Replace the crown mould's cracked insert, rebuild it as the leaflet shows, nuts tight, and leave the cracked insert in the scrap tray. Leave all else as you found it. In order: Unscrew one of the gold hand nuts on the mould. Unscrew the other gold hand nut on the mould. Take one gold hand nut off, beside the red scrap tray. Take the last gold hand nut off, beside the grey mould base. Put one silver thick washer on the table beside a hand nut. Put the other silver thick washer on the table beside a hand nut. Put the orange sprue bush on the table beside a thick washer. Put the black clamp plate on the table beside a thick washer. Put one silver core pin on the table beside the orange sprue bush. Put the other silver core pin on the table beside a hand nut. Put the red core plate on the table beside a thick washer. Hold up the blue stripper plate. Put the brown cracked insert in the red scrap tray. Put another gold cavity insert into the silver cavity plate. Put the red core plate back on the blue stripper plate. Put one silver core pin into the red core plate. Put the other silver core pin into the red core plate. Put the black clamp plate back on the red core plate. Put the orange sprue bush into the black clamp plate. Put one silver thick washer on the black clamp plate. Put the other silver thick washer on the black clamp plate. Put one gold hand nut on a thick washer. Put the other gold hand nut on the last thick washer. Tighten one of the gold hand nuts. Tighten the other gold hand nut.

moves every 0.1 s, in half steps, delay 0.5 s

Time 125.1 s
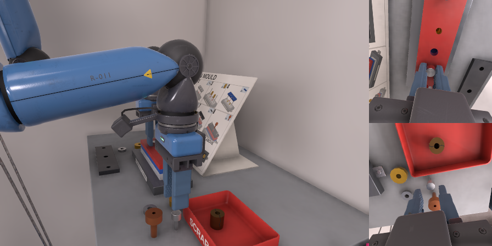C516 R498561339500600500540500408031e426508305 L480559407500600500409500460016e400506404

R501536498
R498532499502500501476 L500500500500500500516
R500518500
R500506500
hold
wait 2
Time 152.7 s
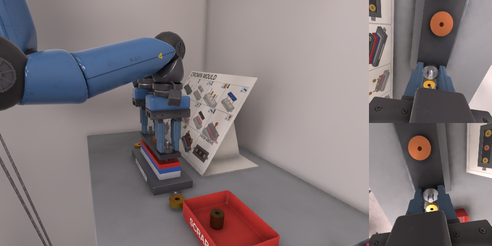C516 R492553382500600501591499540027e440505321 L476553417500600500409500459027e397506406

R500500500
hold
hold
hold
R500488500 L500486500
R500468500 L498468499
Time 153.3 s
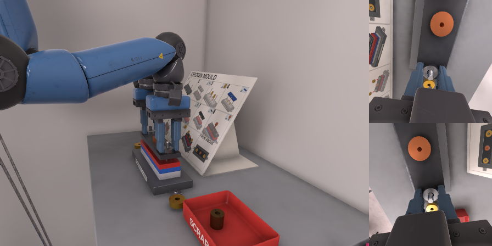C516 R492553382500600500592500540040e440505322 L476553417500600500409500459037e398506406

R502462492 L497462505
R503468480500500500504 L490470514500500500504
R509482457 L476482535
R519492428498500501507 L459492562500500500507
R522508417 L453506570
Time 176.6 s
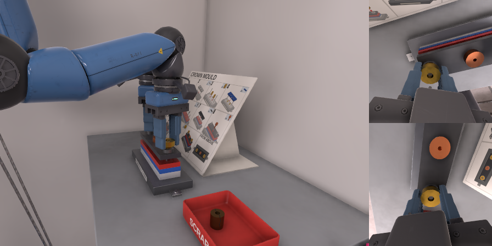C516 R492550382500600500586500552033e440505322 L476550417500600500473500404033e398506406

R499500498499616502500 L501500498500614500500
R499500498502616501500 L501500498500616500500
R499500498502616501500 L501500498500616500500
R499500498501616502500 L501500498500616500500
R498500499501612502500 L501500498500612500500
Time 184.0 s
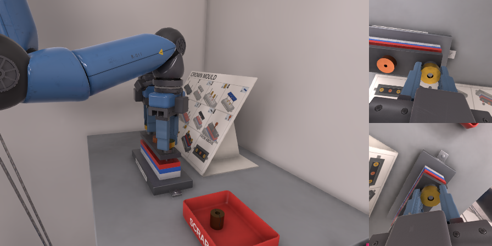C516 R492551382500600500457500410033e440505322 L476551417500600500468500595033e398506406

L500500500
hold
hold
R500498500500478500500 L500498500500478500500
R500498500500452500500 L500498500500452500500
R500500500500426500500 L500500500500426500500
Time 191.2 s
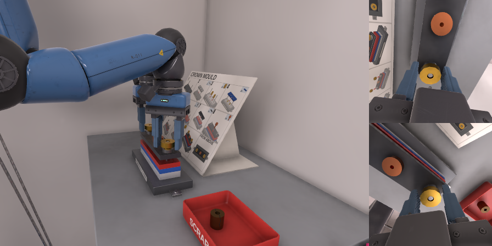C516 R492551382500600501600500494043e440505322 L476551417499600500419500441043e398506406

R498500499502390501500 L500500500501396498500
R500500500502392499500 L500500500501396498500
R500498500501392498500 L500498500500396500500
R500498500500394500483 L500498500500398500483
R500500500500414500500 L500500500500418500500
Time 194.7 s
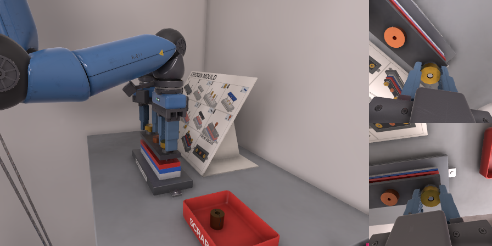C516 R492551382500600500539500408033e440505322 L476551417500600501416500554033e398506406

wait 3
L502498501
hold
hold
R498500499500522500500
R498500499500540500500 L502498501500506500500
R498500499500544500500 L502498501500518500500
R498500499500542500500 L502498501500532500500
R499500502500538500500 L502498501500538500500
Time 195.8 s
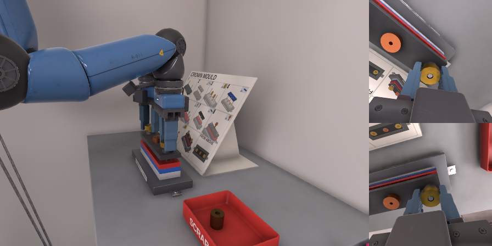C516 R492551382500600500533500406033e440505322 L476551417500600501419500559034e398506406

R499500502500532500500 L500498500500534500500
R499500502500528500500 L501498498500528500500
R499500502500524500500 L500498500500522500500
L502498501500514500500
R499498502502508501500
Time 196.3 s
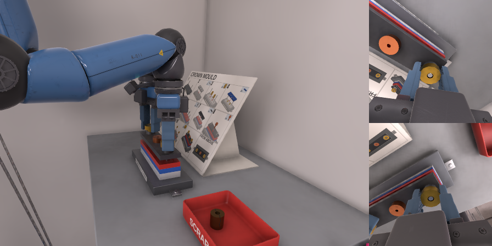C516 R492551382500600500502500400033e440505322 L476551417500600501428499570035e398506406

hold
hold
R499498502500504500517 L500498500500502500515
R499496502500504500521 L500496500500504500518
R498482501 L500482500
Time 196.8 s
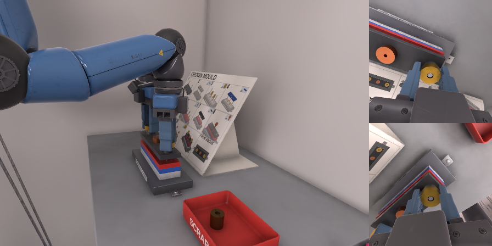C516 R492551382500600500486500401033e440505322 L476551417500600501443499582035e398506406

R499466498500504500523 L498468499500500500512
R496466484 L491468504500496500500
R492474469500502500509 L481476508500488500505
R482488442500500500500 L472486513500462500500
R476496419500498500509 L464492518500438500505
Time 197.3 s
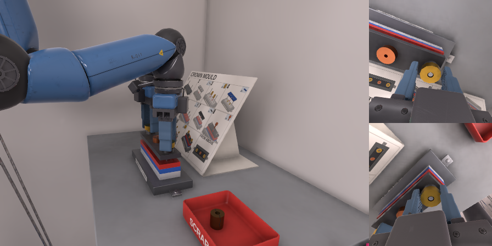C516 R492551382500600500484500401042e440505322 L476550417500600501444499583052e398506406

R474500408 L455498521500428500500
R476502411500498500504 L448500524500424500506
R479504430 L446502525500422500500
R485502455 L447502528500422500505
R495500478 L449502528500424500500
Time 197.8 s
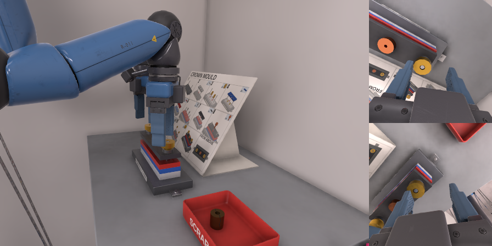C516 R489544372500600501483501401074e437506317 L471544420500600500428500569067e396507406

R500500494498498501500 L452502527499428502500
L461502521499442502500
R500500500500500500500 L476500514502460501500
R500500500 L486500505502480501500
L496500501500496500503
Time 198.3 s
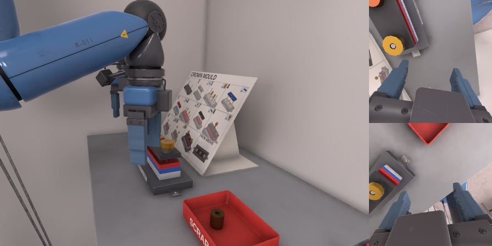C516 R483544353500600501484501401080e424508304 L457544427500600500400500501078e385508404

hold
hold
hold
hold
hold
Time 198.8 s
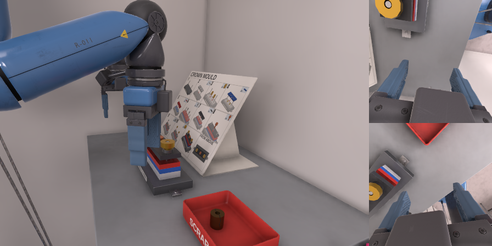C516 R483545353500600501485501401080e424508304 L449544431500600500407500462078e378508402

hold
hold
hold
hold
hold
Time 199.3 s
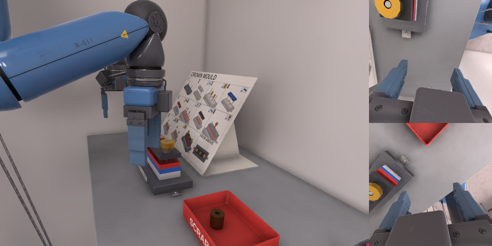C516 R484545353500600501485501401080e424508304 L450544431500600500407500463081e378508402

hold
hold
hold
hold
hold
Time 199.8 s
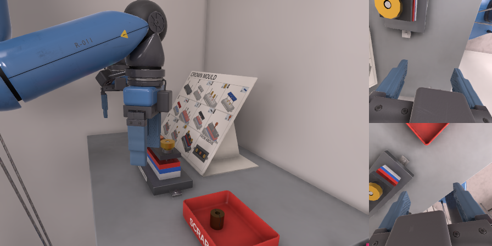C516 R484545353500600501485501401080e424508304 L450544431500600500407500463081e378508402

done
